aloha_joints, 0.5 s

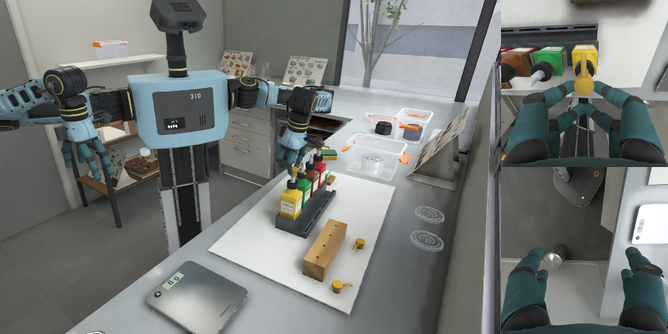R joints 99 92 -69 141 113 -108 18, 279 -301 303, 0 0 -100, 83 56 0, 112, tips 19 -66 131, 19 66 131, -19 66 131, -19 -66 131. L joints 67 71 -57 123 -80 105 -4, 359 260 231, -14 -8 -99, 55 -84 -1, 20, tips 19 17 130, 19 -19 130, -19 -4 128, -19 5 128. Torso joints 817. Base. Camera 1114 -191 667, -82 35 -45, 39 92 0
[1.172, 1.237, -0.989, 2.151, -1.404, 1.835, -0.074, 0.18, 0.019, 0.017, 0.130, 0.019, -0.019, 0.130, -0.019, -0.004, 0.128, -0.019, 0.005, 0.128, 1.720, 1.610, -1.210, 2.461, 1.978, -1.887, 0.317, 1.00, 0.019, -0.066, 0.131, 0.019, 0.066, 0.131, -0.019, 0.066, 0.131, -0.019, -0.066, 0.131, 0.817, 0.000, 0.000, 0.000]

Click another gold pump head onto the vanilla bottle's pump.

[1.170, 1.236, -0.989, 2.147, -1.394, 1.836, -0.075, 0.26, 0.019, 0.023, 0.130, 0.019, -0.024, 0.131, -0.019, -0.011, 0.128, -0.019, 0.011, 0.128, 1.722, 1.610, -1.208, 2.461, 1.981, -1.889, 0.318, 1.00, 0.019, -0.066, 0.131, 0.019, 0.066, 0.131, -0.019, 0.066, 0.131, -0.019, -0.066, 0.131, 0.817, 0.000, 0.000, 0.000]
